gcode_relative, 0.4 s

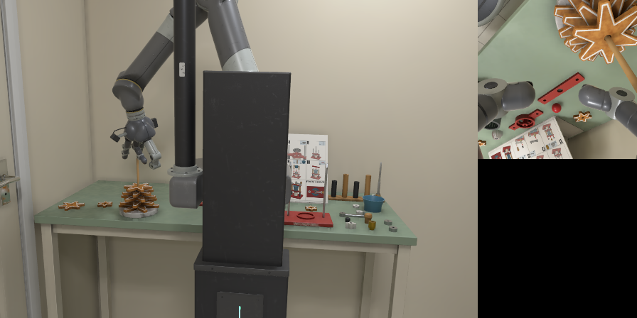R 291 372 195, 27 -12 -96, 69 72 10, 39, tips 0 -33 157, 30 123 159, 0 30 160, -30 122 159. Base. Camera -1032 -82 491, 98 10 -19, 11 -99 2

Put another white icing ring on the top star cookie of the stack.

G91 G1 X49.1 Y-72.3 Z-7.1 A-1.4 B-1.5 C-15.3 S39.5
M100 (index) 0.0 1.3 -0.6
M100 (ring) 0.0 1.4 -0.8
